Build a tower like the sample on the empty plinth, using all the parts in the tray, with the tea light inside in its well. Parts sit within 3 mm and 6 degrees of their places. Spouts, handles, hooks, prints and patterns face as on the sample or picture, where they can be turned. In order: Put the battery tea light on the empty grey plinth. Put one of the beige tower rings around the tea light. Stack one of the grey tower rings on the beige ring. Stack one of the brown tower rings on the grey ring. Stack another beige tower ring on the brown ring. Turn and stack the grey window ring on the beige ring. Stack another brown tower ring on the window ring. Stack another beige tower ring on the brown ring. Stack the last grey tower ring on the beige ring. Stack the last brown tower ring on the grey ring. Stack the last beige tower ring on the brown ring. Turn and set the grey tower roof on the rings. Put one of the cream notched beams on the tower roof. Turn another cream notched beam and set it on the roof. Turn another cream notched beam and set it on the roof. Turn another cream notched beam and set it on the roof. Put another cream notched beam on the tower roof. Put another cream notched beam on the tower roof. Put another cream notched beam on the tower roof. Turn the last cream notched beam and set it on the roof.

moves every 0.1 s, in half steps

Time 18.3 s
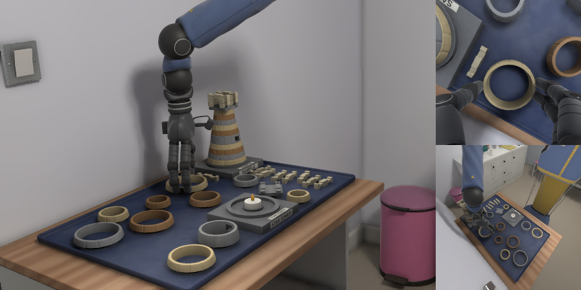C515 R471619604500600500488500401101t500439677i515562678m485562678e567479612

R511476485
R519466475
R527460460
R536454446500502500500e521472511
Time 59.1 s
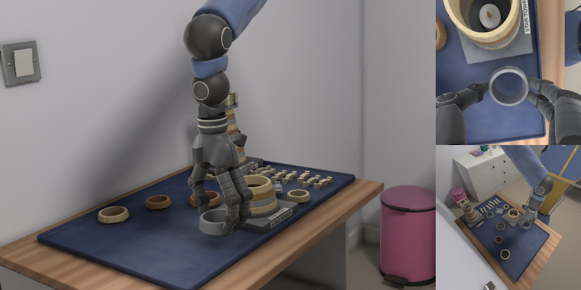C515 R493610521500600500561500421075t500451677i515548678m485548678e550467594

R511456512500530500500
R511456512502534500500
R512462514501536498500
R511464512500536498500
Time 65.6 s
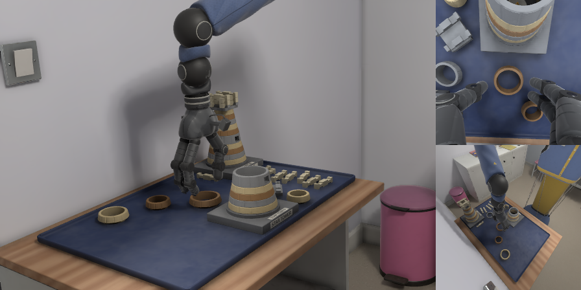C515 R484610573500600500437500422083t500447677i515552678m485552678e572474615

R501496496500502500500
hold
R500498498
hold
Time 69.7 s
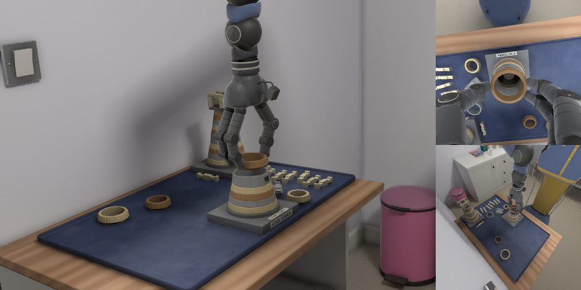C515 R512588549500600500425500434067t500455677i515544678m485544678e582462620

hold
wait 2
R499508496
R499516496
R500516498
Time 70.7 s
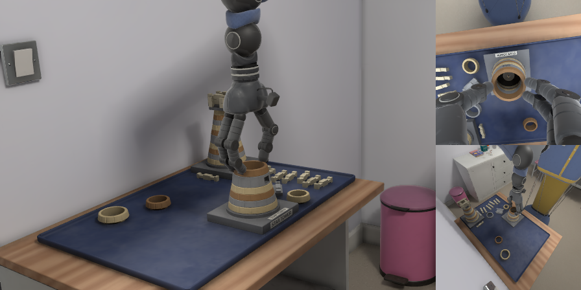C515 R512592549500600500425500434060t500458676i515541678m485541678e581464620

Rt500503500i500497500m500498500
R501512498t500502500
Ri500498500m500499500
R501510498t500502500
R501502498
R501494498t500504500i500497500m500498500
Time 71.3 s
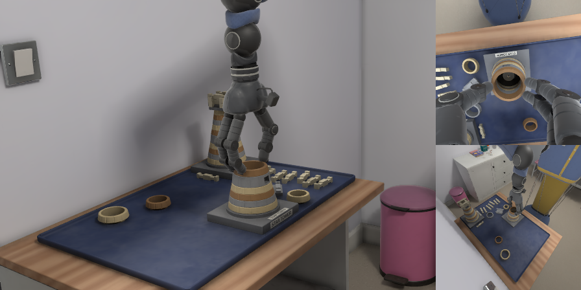C515 R512591549500600500425501433061t500458676i515541678m485541678e581464620

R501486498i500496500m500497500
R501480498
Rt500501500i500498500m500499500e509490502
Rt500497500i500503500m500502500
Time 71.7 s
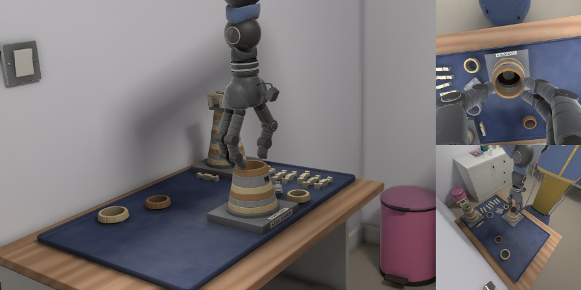C515 R512589549500600500425500434055t500461676i515538678m485539678e582463620

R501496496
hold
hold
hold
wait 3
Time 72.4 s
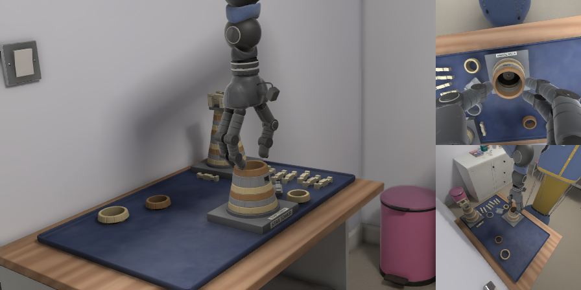C515 R512589549500600500425500433060t500458676i515541678m485540678e582462620

R491490498t500491500i500508500m500508500
R479484499
R463484501
R450486504
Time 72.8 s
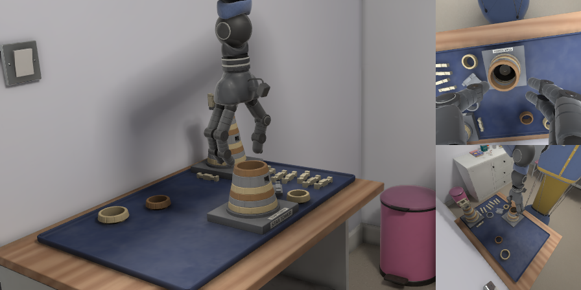C515 R507586549500600500425500434075t500450676i515548678m485547678e580461618

R434490506
R418496508e456500472
R407508508e446510466
R403520509500498502500e444520464
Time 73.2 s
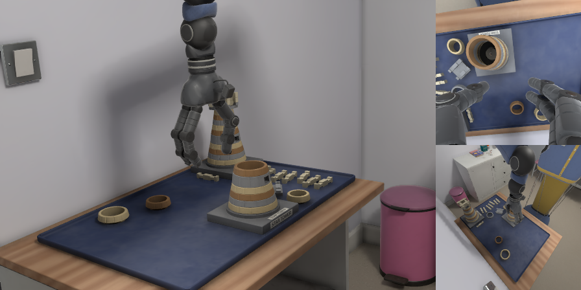C515 R487587552501600500426501433077t500450676i515549678m485548678e570462611

R401528510e439528460
R401532510e435532454
R403534507e437534452
R403534507500498502500e438536449
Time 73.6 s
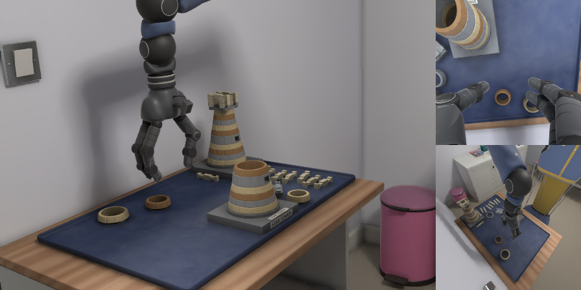C515 R467594554501600500426501433077t500449676i515549678m485548678e556467601

R403534509e437536444
R403534509
R407536508
R416538508
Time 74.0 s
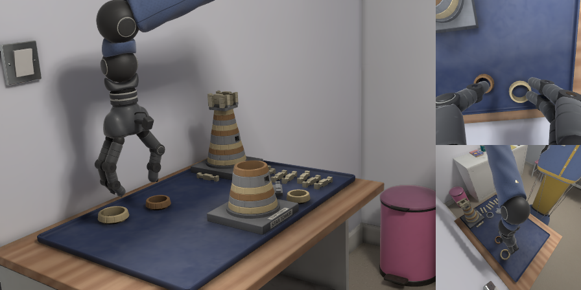C515 R446602556502600499427501432077t500449676i515549678m485548678e542475587

R430534507
R443528504
R461520501
R477516499
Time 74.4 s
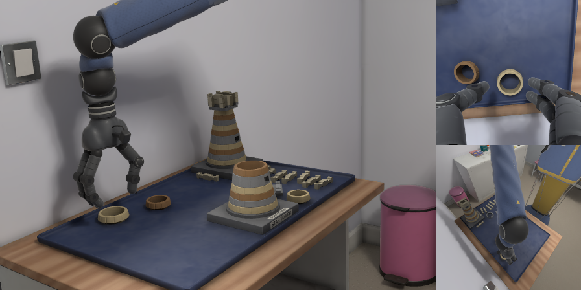C515 R433609557501600499426501432077t500449676i515549678m485548678e533483575

R489506499501498504500
R498500499
hold
hold
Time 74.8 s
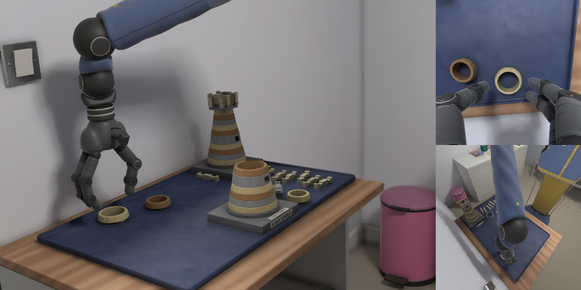C515 R431610557500600500427500431077t500449676i515549678m485548678e533484574

hold
hold
R502500500
hold
hold
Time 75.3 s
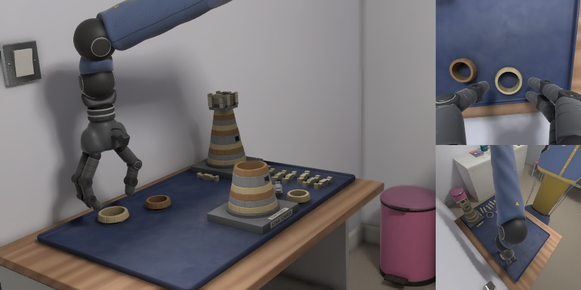C515 R431610557500600500427500432077t500449676i515549678m485548678e533484575

hold
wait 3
R501516498
R501534498
R501538498e487528481
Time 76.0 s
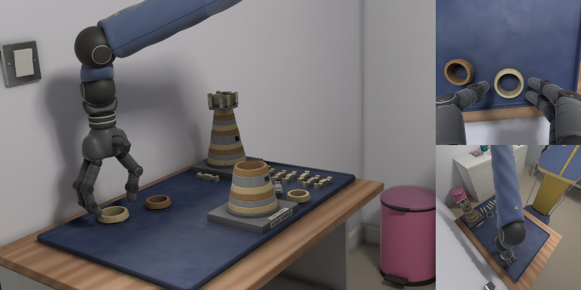C515 R431614557500600500427500432077t500449676i515549678m485548678e533487574

R500528498502500500500t500505500i500496500m500496500e487522481
R500514498t500507501i500494501m500495501
Rt500503500i500497500m500497500
R500494500t500502500i500497500m500497500
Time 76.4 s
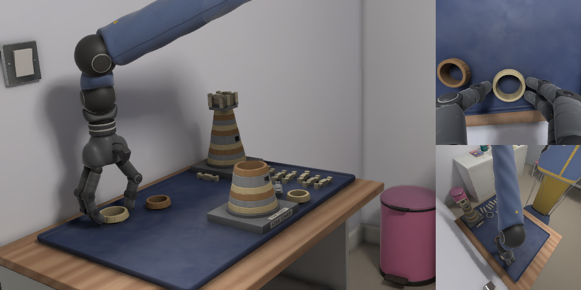C515 R431618558500600500427500432068t500454677i515545678m485544678e532489573

Rt500505500i500495500m500495500
Rt500505500
Rt500505500i500495500m500495500
Rt500502500i500499500m500499500
Rt500506499i500497499m500496499
R503496497t500510498i500494499m500494499
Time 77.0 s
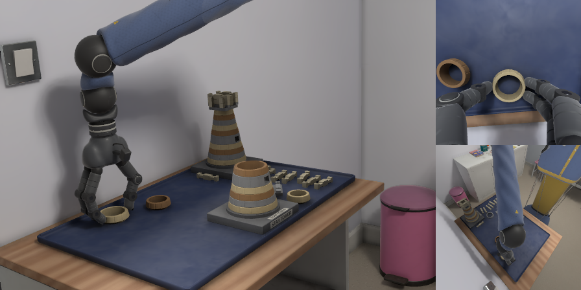C515 R431619558500600500427500432062t500457677i515541678m485541678e532489573

R509488496
R516480496t500510498i500493499m500492499
R530472495i500492499
R544464493500498500500
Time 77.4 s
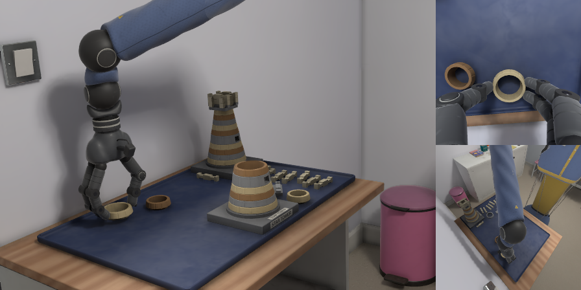C515 R435615557500600501427500432060t500458676i515541678m485541678e534486577

R556456492
R569452489500496498500e541458550
R579450487500494498500
R583450488500494498500
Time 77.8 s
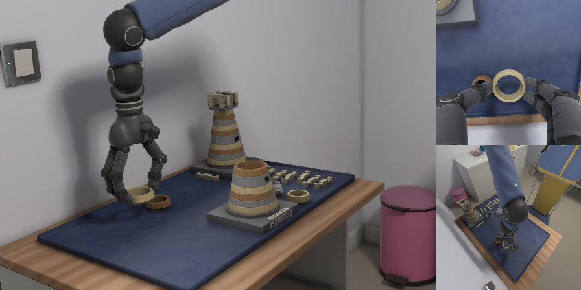C515 R447607556499600501429500430060t500458676i515541678m485541678e545476590

R583452488498494499500
R585454487498494499500
R585452487500496498500e552464543
R585452487500494498500e548462536
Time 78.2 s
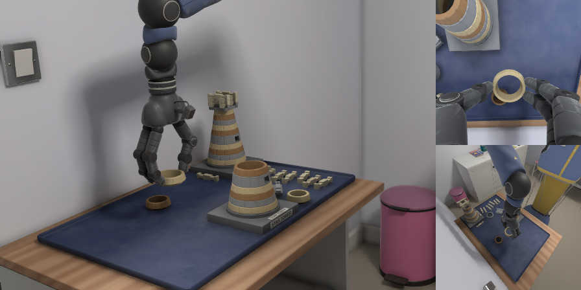C515 R466597554499600500432499427060t500458676i515541678m485541678e557467602

R585452487499494496500e550466535
R587456487499494496500e552472535
R587460487500494498500e554476534
R587468487500494498500e554482534
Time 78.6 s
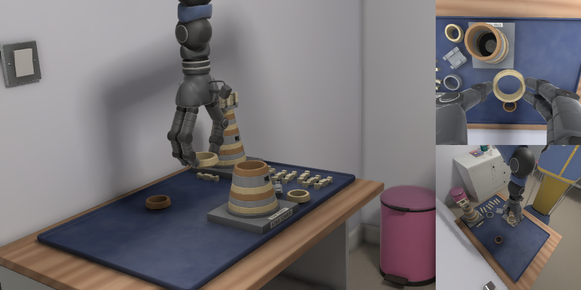C515 R488586552499600501436500423060t500458676i515541678m485541678e570460611

R585478487e548486529
R581488486499496496500
R571498487
R557504490500498498500
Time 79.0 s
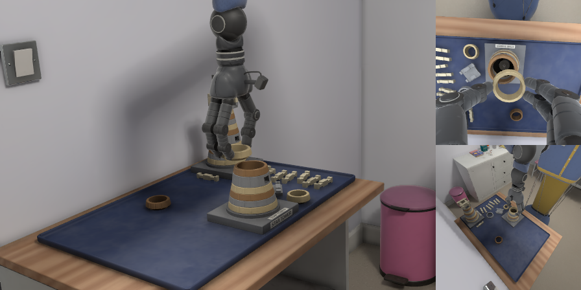C515 R506583550499600500438500422060t500458676i515541678m485541678e580457617

R539508492
R525508494
hold
R503498497
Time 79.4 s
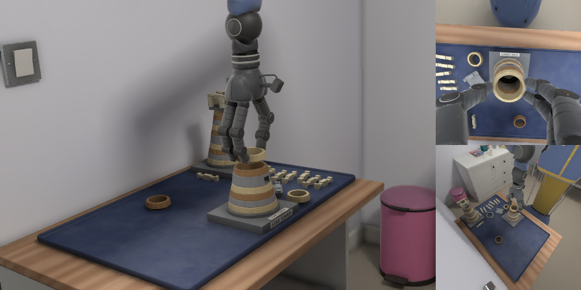C515 R512585549500600500438500421060t500458676i515541678m485541678e583459619

hold
hold
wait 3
R500506498500496500500
R500516498500494500500
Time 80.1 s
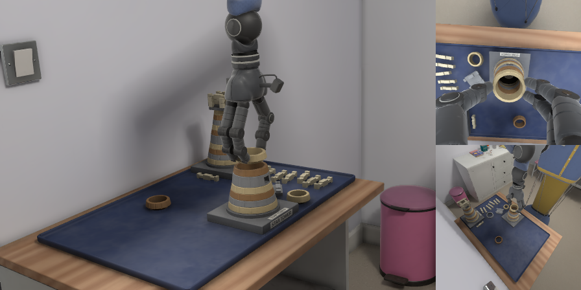C515 R512586549500600500439500421060t500458676i515541678m485541678e583459619

R500516498500496500500
R500510498e498506500
R500508498
R501508498
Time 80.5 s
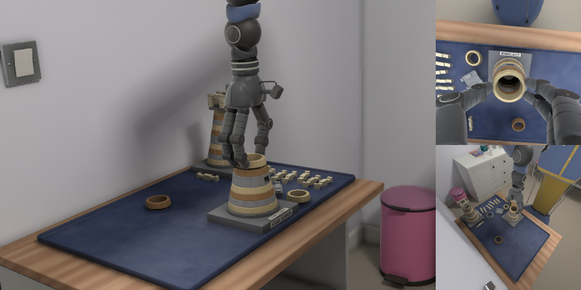C515 R512589549500600500441500419060t500458676i515541678m485541678e582460619

hold
hold
Rt500507499i500495499m500494499
R501496496t500502500i500498500m500498500
Rt500499500i500501500m500501500
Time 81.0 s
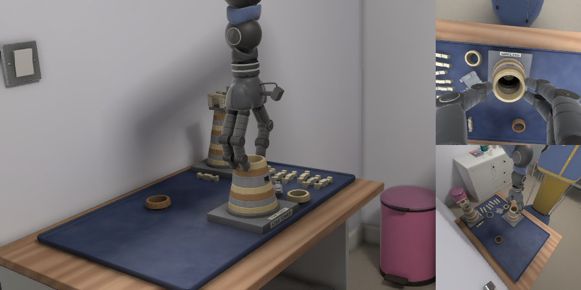C515 R512589549500600500441500420061t500457677i515541678m485541678e582461619

Rt500498500i500502500m500502500
Rt500497500i500503500m500504500
Rt500496500i500504500m500504500
Rt500496500i500504500m500504500
hold
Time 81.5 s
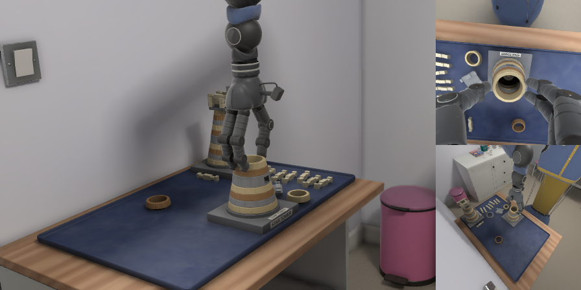C515 R512589549500600500441500419070t500453677i515545678m485546678e582461619

R500496498
R500486500
R501476504
R502468516500498500500
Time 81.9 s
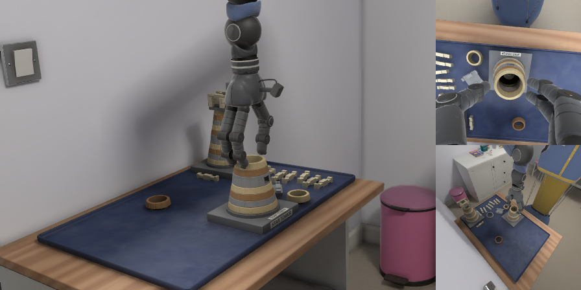C515 R512587550500600500441500419072t500452677i515547678m485547678e583460620

R499462531500494500500i500499500m500499500
R499460548500492500500e538472511
R499466562500488500500
R500486576500484500500
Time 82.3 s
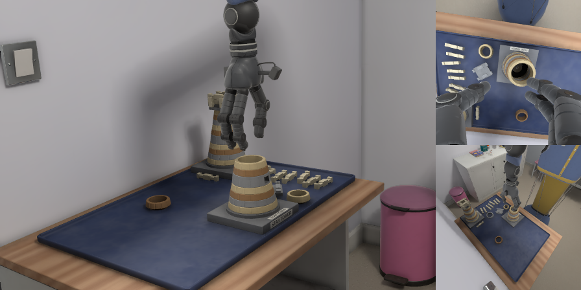C515 R512579561500600500446500416072t500452677i515546678m485546678e591454623

R500506584502482500500
R498528585502478500500
R498542583500478500500e527524518
R499556579500478500500e520530516
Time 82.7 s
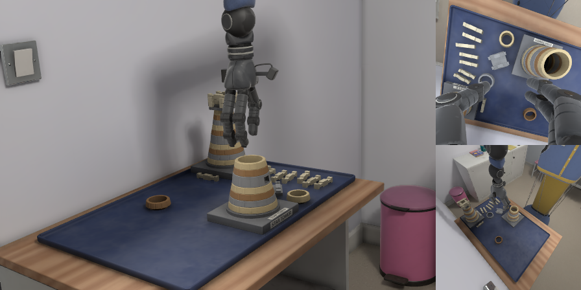C515 R511585580500600499460499408072t500452677i515546678m485546678e599457627

R500562574502478501500e516534515
R500568568502480501500e509540512
R500566560502482501500e507538511
R502558549502486501500
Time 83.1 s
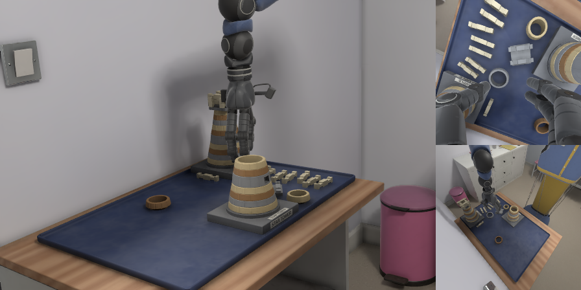C515 R510599594501600499474500404072t500452677i515546678m485546678e601465630

R501548537502490501500
R502536524502494500500
R499522515500496500500
R499510504500498502500
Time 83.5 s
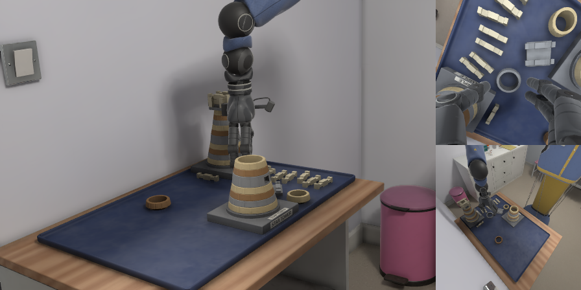C515 R510609603501600500481500402072t500452677i515546678m485546678e601470630

hold
hold
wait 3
R500496498
hold
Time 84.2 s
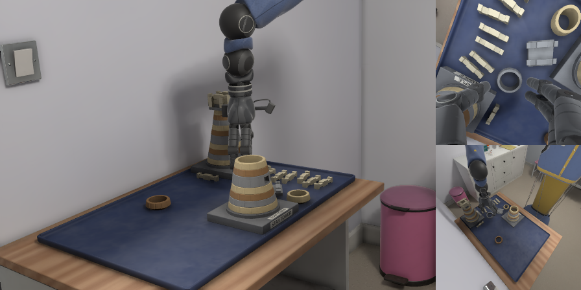C515 R510610603500600500481500402072t500452677i515546678m485546678e601470631

hold
R499496496
hold
hold
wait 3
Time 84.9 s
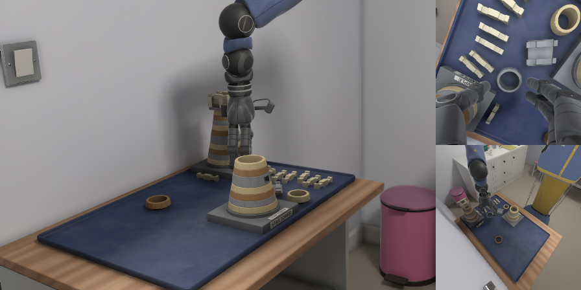C515 R510610603500600500481500402072t500452677i515546678m485546678e601470631

R501506498
R503518495
R503526495
R501530498
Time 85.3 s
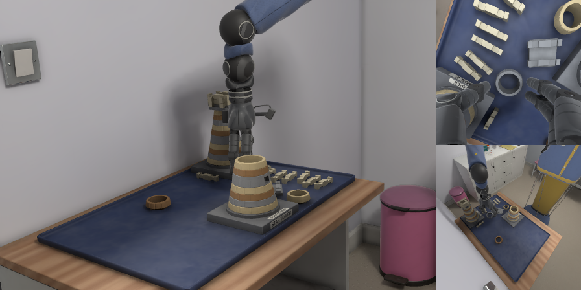C515 R510614603500600500481500402072t500452677i515546678m485546678e600473631

R501526498e494516499
R501516496t500504500i500496500m500496500
R501506496t500511500i500489500m500489500
Rt500503500i500498500m500498500
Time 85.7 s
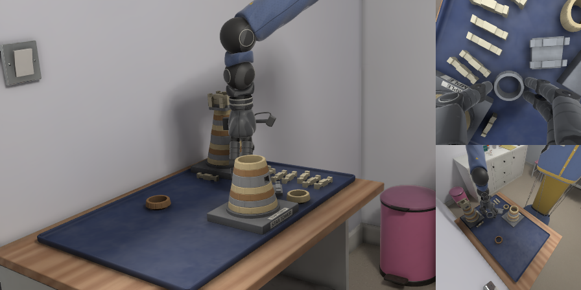C515 R510618602500600500481500402059t500458677i515540678m485540678e599475630

Rt500502500i500498500m500498500
R500498498t500501500i500499500m500499500
Rt500506499i500495499m500495499
Rt500503500i500497500m500497500
Ri500499500m500499500
Rt500505500i500497500m500497500
R501496496t500508498i500494499m500494499
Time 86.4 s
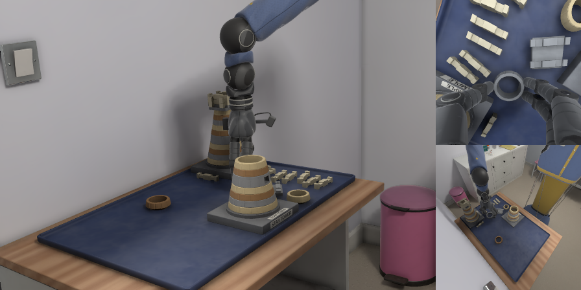C515 R510618603500600500481500402057t500460677i515539678m485539678e599475630

R502488491t500509498i500493499m500493499
R501476485t500509498i500492499m500492499
R500462475
R500450465
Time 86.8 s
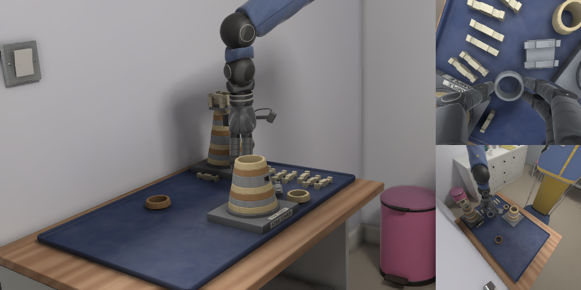C515 R510614600500600500481500402055t500461676i515538678m485538678e600473630

R501438452
R501428444e494460491
R499424438e489456488
R500424432e489460488
